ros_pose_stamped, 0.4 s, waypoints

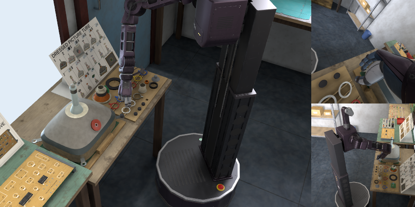R 417 -50 813, 0 0 -100, 24 97 0, 30, tips 12 18 105, 20 60 105, 6 60 106, -8 34 55, -18 33 50. Base. Camera 621 1231 2067, -19 -69 -70, -97 23 3
pose: {position: {x: 0.4169, y: -0.0496, z: 0.8128}, orientation: {x: 0.120, y: 0.993, z: -0.001, w: 0.003}}
gripper: {position: 0.0299}
thumb: {thumb_x: 0.0123, thumb_y: 0.0179, thumb_z: 0.1048}
index: {index_x: 0.0198, index_y: 0.0605, index_z: 0.1055}
middle: {middle_x: 0.0056, middle_y: 0.0603, middle_z: 0.1056}
ring: {ring_x: -0.0085, ring_y: 0.0339, ring_z: 0.0554}
little: {little_x: -0.0181, little_y: 0.0331, little_z: 0.0501}
base: {forward: 0.0000, left: 0.0000, turn_left: 0.000}

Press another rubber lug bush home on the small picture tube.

pose: {position: {x: 0.3584, y: -0.0844, z: 0.7659}, orientation: {x: 0.008, y: 1.000, z: 0.001, w: 0.003}}
gripper: {position: 0.0300}
thumb: {thumb_x: 0.0123, thumb_y: 0.0180, thumb_z: 0.1048}
index: {index_x: 0.0198, index_y: 0.0613, index_z: 0.1061}
middle: {middle_x: 0.0057, middle_y: 0.0607, middle_z: 0.1059}
ring: {ring_x: -0.0085, ring_y: 0.0340, ring_z: 0.0550}
little: {little_x: -0.0178, little_y: 0.0332, little_z: 0.0501}
base: {forward: -0.0002, left: 0.0000, turn_left: 0.000}
